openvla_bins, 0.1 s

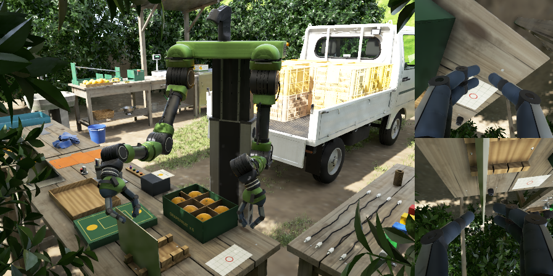R -266 261 1061, 56 80 -22, 68 -30 67, 30, tips 0 -24 145, 12 23 146, -12 23 147. L 164 339 1244, -17 97 16, 92 21 -32, 14, tips 0 16 145, 12 -15 147, -12 -15 147. Base. Camera 1590, -1 -95 -30

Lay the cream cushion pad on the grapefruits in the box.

129 131 127 127 128 129 56 128 130 128 128 126 128 128 126 128 128 128 128 128 128 128 27 128 128 128 128 128 128 128 128 128 128 128 128
